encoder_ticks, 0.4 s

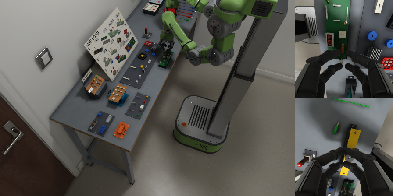R joints 13 -24 86 48 124 143 -82, 468 -287 985, 0 0 -100, -97 -22 0, 0, tips 18 -7 146, 18 6 146, -18 5 146, -18 -8 146. L joints -33 -11 48 75 128 141 -20, 412 -36 917, 1 -7 -100, 100 1 0, 10, tips 18 11 146, 18 -15 146, -18 -10 145, -18 10 145. Torso joints 779. Base. Camera 75 1136 1997, 22 -54 -81, -93 -38 -1
2196,1779,3029,2591,3455,3677,1113,0,18,-7,146,18,6,146,-18,5,146,-18,-8,146,1669,1919,2596,2905,3510,3654,1821,10,18,11,146,18,-15,146,-18,-10,145,-18,10,145,779,0,0,2048

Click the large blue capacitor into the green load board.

2195,1781,3028,2591,3455,3676,1114,0,18,-4,145,18,2,144,-18,2,144,-18,-4,144,1751,1895,2649,2933,3405,3772,1936,25,18,20,147,18,-21,147,-18,-20,146,-18,20,146,779,0,0,2048
